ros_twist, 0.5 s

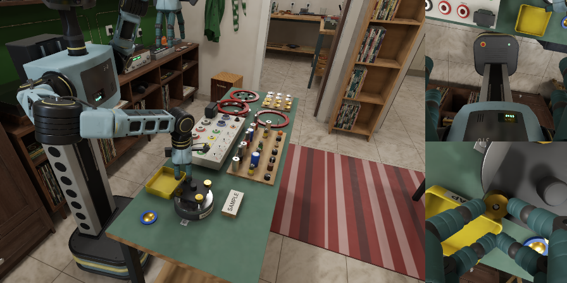R 495 -202 103, 0 0 -100, 33 -94 0, 17, tips 19 -17 130, 19 17 131, -19 6 127, -19 -6 127. L 412 -1 510, 0 0 -100, 0 -100 0, 112, tips 19 66 131, 19 -66 131, -19 -66 131, -19 66 131. Base. Camera 702 -811 680, -14 82 -56, 98 19 3

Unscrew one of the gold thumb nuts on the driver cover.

right_twist: {linear: {x: -0.004, y: 0.007, z: 0.001}, angular: {x: 0.00, y: 0.00, z: -0.40}}
right_gripper: {position: 0.028}
right_thumb: {thumb_x: 0.000, thumb_y: -0.031, thumb_z: 0.008}
right_index: {index_x: 0.000, index_y: 0.050, index_z: 0.017}
right_middle: {middle_x: 0.000, middle_y: 0.030, middle_z: 0.011}
right_ring: {ring_x: 0.000, ring_y: -0.030, ring_z: 0.011}
left_twist: {linear: {x: 0.001, y: 0.000, z: 0.000}, angular: {x: 0.00, y: 0.00, z: 0.00}}
left_gripper: {position: 0.112}
left_thumb: {thumb_x: 0.000, thumb_y: 0.000, thumb_z: 0.000}
left_index: {index_x: 0.000, index_y: 0.000, index_z: 0.000}
left_middle: {middle_x: 0.000, middle_y: 0.000, middle_z: 0.000}
left_ring: {ring_x: 0.000, ring_y: 0.000, ring_z: 0.000}
cmd_vel: {linear: {x: 0.000, y: 0.000}, angular: {z: 0.000}}
